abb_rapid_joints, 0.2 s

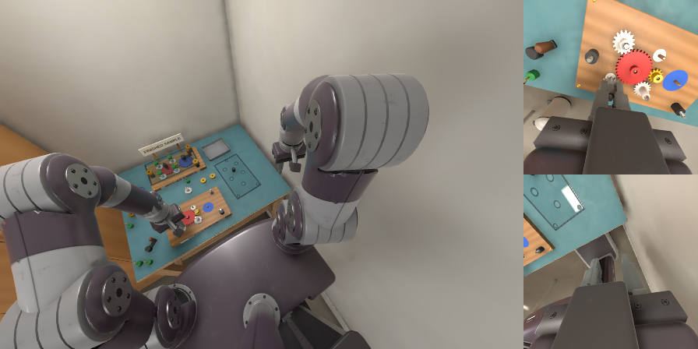R joints 29 -13 14 135 0 43 -12, 249 -296 246, 0 -1 -100, -30 -95 1, 36. L joints -10 15 38 115 0 12 17, 336 139 70, 1 0 -100, 12 -99 0, 13. Torso joints 705. Base. Camera -1 -37 766, 44 -28 -85, -54 -84 0
T_ROB_R: MoveAbsJ [29.3,-12.9,14.4,134.8,-0.5,43.4,-11.7], vmax, fine, tool0;
T_ROB_R: g_MoveTo 35.5;
T_ROB_L: MoveAbsJ [-10.3,14.9,37.7,115.3,-0.5,11.8,17.4], vmax, fine, tool0;
T_ROB_L: g_MoveTo 12.5;
Set_torso [705.2];
Set_base [0.0,0.0,0.0];

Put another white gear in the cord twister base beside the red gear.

T_ROB_L: MoveAbsJ [-10.2,16.1,38.1,114.5,-0.5,11.0,16.9], vmax, fine, tool0;
T_ROB_L: g_MoveTo 0.4;
Set_base [-0.1,0.0,0.0];
